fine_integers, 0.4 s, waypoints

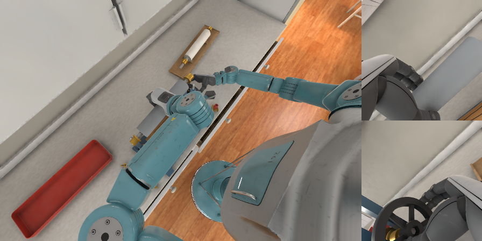R 505 -190 97, 1 100 0, 99 -1 -16, 63, tips 15 7 125, 21 85 126, 3 85 125. L 487 12 270, 14 0 -99, -99 1 -14, 41, tips 16 -18 124, 21 -74 125, 4 -74 125. Base. Camera 289 176 801, 21 -29 -93, -79 -61 1
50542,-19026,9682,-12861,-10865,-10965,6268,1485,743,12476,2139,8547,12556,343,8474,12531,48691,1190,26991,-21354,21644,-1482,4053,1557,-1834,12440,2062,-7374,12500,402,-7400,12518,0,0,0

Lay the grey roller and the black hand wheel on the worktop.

50514,-21371,9653,-13315,-11502,-10681,4772,1701,4037,11862,2048,6303,12256,402,7138,12313,48278,8002,30412,-21375,21619,-1456,2592,1822,-5090,11430,2018,-5259,11912,436,-6106,12113,2,6,4
